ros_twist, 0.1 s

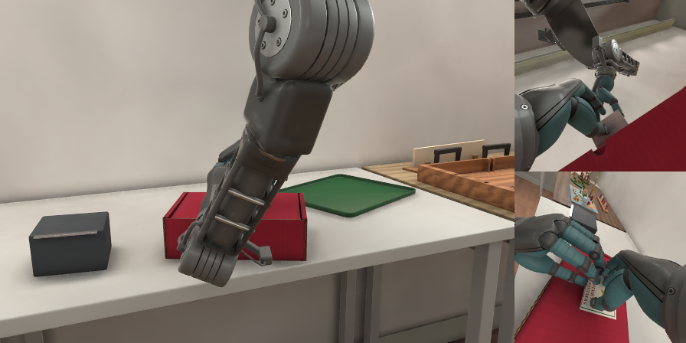R 70 40 894, 0 0 -100, 99 -15 0, 34, tips 15 22 125, 21 72 126, 4 71 125, -13 72 121. L 68 77 920, 2 -96 -29, 5 29 -96, 21, tips 15 -25 126, 21 -61 126, 4 -60 125, -13 -62 122. Base. Camera -40 908 1145, 8 -97 -22, -100 -8 -1

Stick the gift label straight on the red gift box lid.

right_twist: {linear: {x: 0.000, y: 0.000, z: 0.000}, angular: {x: 0.00, y: 0.00, z: 0.00}}
right_gripper: {position: 0.034}
right_thumb: {thumb_x: 0.000, thumb_y: 0.000, thumb_z: 0.000}
right_index: {index_x: 0.000, index_y: 0.000, index_z: 0.000}
right_middle: {middle_x: 0.000, middle_y: 0.000, middle_z: 0.000}
right_ring: {ring_x: 0.000, ring_y: 0.000, ring_z: 0.000}
left_twist: {linear: {x: 0.002, y: -0.026, z: 0.017}, angular: {x: -0.32, y: 0.01, z: 0.01}}
left_gripper: {position: 0.010}
left_thumb: {thumb_x: 0.005, thumb_y: -0.014, thumb_z: -0.006}
left_index: {index_x: 0.000, index_y: 0.000, index_z: 0.000}
left_middle: {middle_x: 0.000, middle_y: 0.000, middle_z: 0.000}
left_ring: {ring_x: 0.000, ring_y: 0.000, ring_z: 0.000}
cmd_vel: {linear: {x: 0.000, y: 0.000}, angular: {z: 0.00}}
